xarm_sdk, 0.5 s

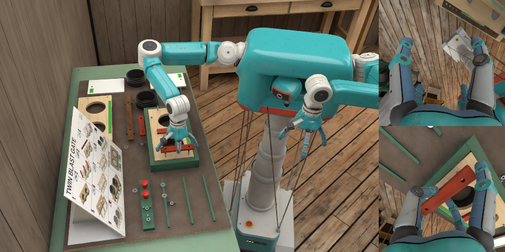R 363 -416 113, 0 -1 -100, -94 -35 0, 22, tips 0 -17 123, 78 0 121, 0 18 123, -77 0 121. L 418 27 295, 0 0 -100, 0 -100 0, 126, tips 0 73 123, 73 0 123, 0 -73 123, -73 0 123. Base. Camera 1358 -202 1135, -74 -12 -67, -19 98 2
right.set_servo_cartesian([363.4, -415.8, 113.2, 179.8, -0.3, -69.6])
right.set_gripper_position(147)
right.move_thumb(0.0, -17.4, 122.7)
right.move_index(78.1, 0.0, 120.7)
right.move_middle(0.0, 17.8, 122.6)
right.move_ring(-77.4, 0.0, 120.7)
left.set_servo_cartesian([418.3, 26.8, 294.7, 180.0, 0.1, 0.0])
left.set_gripper_position(850)
left.move_thumb(0.0, 72.7, 123.1)
left.move_index(72.8, 0.0, 123.1)
left.move_middle(0.0, -72.8, 123.1)
left.move_ring(-72.8, 0.0, 123.1)
base.move(0.0, 0.0, 0.0)

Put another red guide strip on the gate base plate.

right.set_servo_cartesian([362.0, -417.1, 109.7, 179.6, 0.0, -69.9])
right.set_gripper_position(49)
right.move_thumb(0.0, -11.8, 120.4)
right.move_index(78.0, 0.0, 120.8)
right.move_middle(0.0, 9.8, 118.7)
right.move_ring(-77.1, 0.0, 120.9)
left.set_servo_cartesian([418.5, 26.9, 294.7, 180.0, 0.1, 0.0])
